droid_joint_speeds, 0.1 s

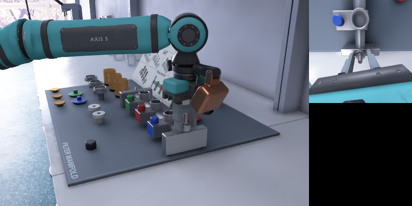R joints 26 34 53 0 92 51, 890 -404 84, 0 0 -100, 97 23 0, 37. Base. Camera 571 -1005 391, 34 87 -35, 93 -37 -2

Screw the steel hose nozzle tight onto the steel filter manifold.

[0.00, 0.00, 0.01, 0.00, 0.01, -2.08, 0.66, 0.000, 0.000, 0.00]
